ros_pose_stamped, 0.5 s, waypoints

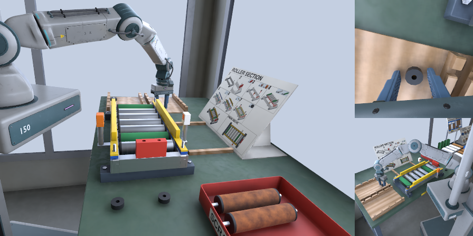R 421 561 14, 0 1 -100, -76 -65 0, 46. Base. Camera 601 -544 367, -7 94 -34, 99 11 9
pose: {position: {x: 0.4208, y: 0.5610, z: 0.0142}, orientation: {x: -0.908, y: 0.418, z: 0.003, w: 0.003}}
gripper: {position: 0.0457}
base: {forward: 0.0000, left: 0.0000, turn_left: 0.000}

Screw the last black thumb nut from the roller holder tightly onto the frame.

pose: {position: {x: 0.4208, y: 0.5610, z: 0.0149}, orientation: {x: -0.906, y: 0.423, z: 0.004, w: 0.003}}
gripper: {position: 0.0217}
base: {forward: -0.0001, left: 0.0001, turn_left: 0.000}
